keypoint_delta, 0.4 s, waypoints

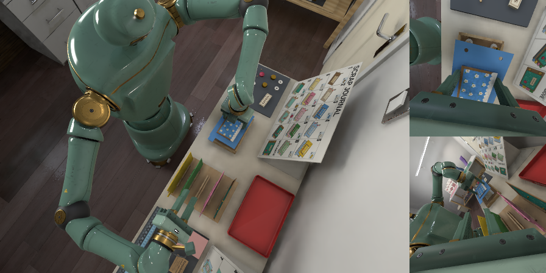R -50 699 32, 43 32 84, 56 64 -53, 30. L 117 820 333, 3 100 -2, 84 -4 -54, 75. Base. Camera 920, 0 95 31, 100 0 0

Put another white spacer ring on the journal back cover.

R498497497499505499501503498 L511507509486504512497496498 B500500500
